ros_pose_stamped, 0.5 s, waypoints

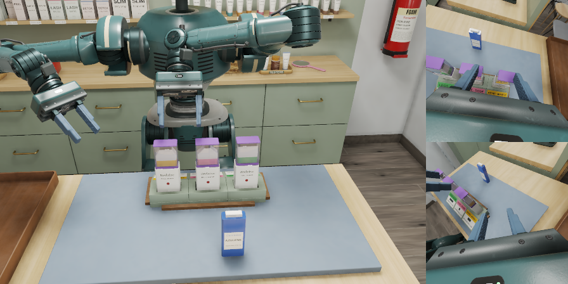R 435 -225 236, 49 62 -62, 79 -62 0, 43. L 408 -8 242, 73 -1 -68, -1 -100 0, 76. Base. Camera 1153 27 640, -85 5 -52, 6 100 0
right_pose: {position: {x: 0.4351, y: -0.2249, z: 0.2364}, orientation: {x: -0.809, y: -0.393, z: -0.394, w: 0.189}}
right_gripper: {position: 0.0429}
left_pose: {position: {x: 0.4083, y: -0.0083, z: 0.2420}, orientation: {x: 0.917, y: -0.003, z: 0.399, w: 0.004}}
left_gripper: {position: 0.0764}
base: {forward: 0.0000, left: 0.0000, turn_left: 0.000}

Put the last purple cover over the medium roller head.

right_pose: {position: {x: 0.4353, y: -0.2247, z: 0.2362}, orientation: {x: -0.809, y: -0.393, z: -0.393, w: 0.189}}
left_pose: {position: {x: 0.3817, y: 0.0334, z: 0.2315}, orientation: {x: 0.932, y: -0.002, z: 0.361, w: 0.002}}
base: {forward: -0.0001, left: 0.0000, turn_left: 0.000}
